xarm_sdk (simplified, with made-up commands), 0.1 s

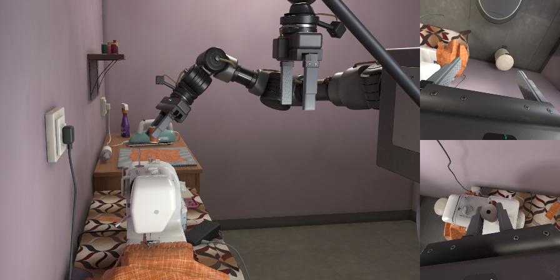R 632 -528 1093, 64 27 -72, 38 -93 0, 26. L 386 -21 1224, 0 0 -100, 0 100 0, 110. Camera 689 804 1293, -16 -97 -16, -99 17 0
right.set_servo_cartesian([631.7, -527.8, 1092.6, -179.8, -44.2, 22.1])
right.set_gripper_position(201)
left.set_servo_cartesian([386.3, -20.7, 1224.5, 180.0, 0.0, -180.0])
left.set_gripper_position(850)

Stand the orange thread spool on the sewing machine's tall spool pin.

right.set_servo_cartesian([660.1, -516.6, 1090.2, -179.9, -44.2, 22.1])
right.set_gripper_position(165)
left.set_servo_cartesian([386.6, -20.5, 1224.4, 180.0, 0.0, -180.0])
